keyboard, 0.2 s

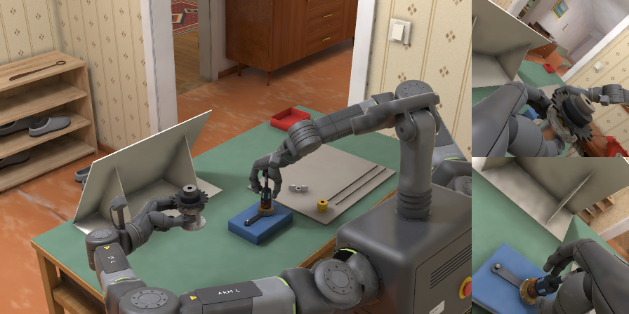R 83 881 1374, 0 100 0, -77 0 63, 36, tips 15 21 124, 24 73 125, 6 73 125, -10 40 66, -22 39 60. L -110 769 1107, 95 15 26, 26 0 -97, 34, tips 15 -23 124, 24 -72 126, 6 -72 125, -10 -43 56, -22 -42 51. Base. Camera 991, 0 49 87, 100 0 0

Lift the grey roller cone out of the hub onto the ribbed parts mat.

R> a1 f2 x1 L> x15
